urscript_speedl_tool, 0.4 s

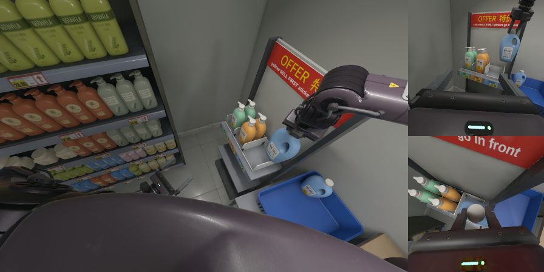R 356 434 304, 34 87 35, 72 -1 -70, 42. L -102 586 205, 73 0 69, 69 0 -73, 110. Base. Camera 1019, 0 84 55, 100 0 0

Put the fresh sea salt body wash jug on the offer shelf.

speedl(in_tool([0.038, -0.102, 0.103, 0.05, 0.01, -0.06]), a=5) # right
rq_move(182) # right
speedl(in_tool([0.000, -0.001, -0.002, 0.00, 0.00, 0.00]), a=5) # left
rq_move(0) # left
set_base([0.000, 0.000, 0.000])
